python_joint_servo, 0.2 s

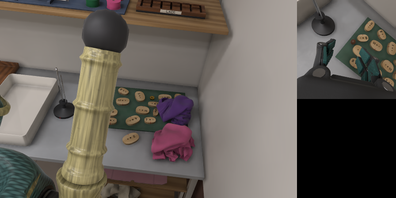R joints 151 4 14 126 -18 7 -3, 693 -67 152, 50 28 -82, 49 -87 0, 71. Torso joints 562. Base. Camera -204 -416 1058, 74 6 -67, 15 -99 8
arm.servo_j([2.644, 0.068, 0.246, 2.206, -0.316, 0.118, -0.056])
arm.gripper.move(0.071)
torso.move(0.562)
base.move(0.000, 0.000, 0.000)

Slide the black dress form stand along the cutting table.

arm.servo_j([2.554, 0.235, 0.345, 2.163, -0.549, 0.108, -0.139])
